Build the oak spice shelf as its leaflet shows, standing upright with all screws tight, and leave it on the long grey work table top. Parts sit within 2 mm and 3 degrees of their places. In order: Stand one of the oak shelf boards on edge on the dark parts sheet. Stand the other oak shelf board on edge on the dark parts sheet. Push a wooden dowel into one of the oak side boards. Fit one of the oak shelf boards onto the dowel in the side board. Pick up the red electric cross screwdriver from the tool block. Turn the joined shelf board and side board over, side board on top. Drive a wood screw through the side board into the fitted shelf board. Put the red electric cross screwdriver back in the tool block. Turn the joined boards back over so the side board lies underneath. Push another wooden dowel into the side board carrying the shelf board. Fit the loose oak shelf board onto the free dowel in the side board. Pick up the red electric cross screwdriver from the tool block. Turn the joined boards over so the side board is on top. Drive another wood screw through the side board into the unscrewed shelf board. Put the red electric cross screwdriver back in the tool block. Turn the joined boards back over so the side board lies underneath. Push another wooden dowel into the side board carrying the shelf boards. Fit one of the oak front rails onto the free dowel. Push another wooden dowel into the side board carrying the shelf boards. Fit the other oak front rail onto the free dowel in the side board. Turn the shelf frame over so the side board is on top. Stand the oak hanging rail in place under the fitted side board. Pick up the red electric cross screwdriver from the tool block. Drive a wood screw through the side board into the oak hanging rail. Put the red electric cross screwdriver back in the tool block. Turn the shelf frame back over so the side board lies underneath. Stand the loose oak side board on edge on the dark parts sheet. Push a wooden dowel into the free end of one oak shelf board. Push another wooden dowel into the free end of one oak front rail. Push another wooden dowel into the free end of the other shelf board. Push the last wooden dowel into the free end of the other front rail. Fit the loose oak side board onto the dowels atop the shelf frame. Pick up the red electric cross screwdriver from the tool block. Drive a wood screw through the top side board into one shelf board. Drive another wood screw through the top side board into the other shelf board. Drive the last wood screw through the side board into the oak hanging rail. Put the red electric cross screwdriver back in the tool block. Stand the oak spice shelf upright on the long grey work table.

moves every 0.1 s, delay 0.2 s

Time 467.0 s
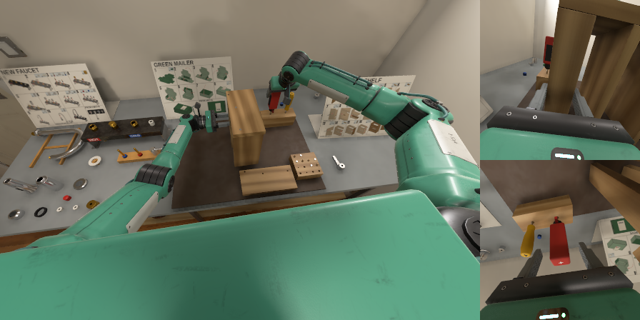C558 R544621418493586550401500487075e617576327 L490643402599499516516500401049e432618303 E491558

R500510506e494500504
R498517510e489504506
R498523514500500500500
R497525514
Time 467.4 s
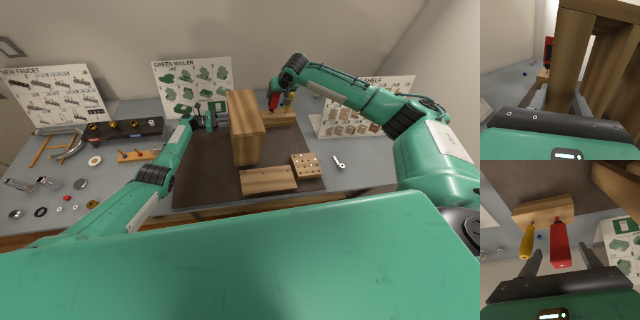C558 R544624420493586550401500487075e616577328 L490643402599499516516500401049e432618303 E491558

R498521511
R498514507
R499507503
R499502500
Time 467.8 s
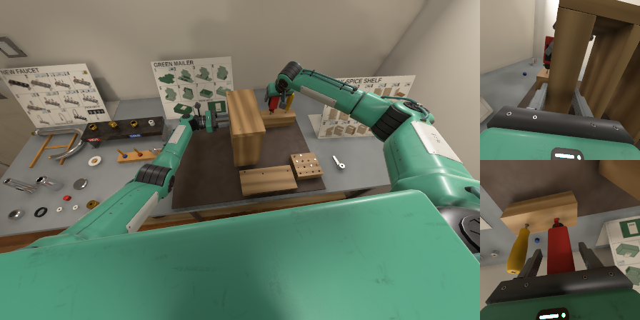C558 R544634426493587550401500487075e611581330 L490644402599499516516500401049e432619303 E491558

hold
hold
R498498499500500500460
R499499499500500500460
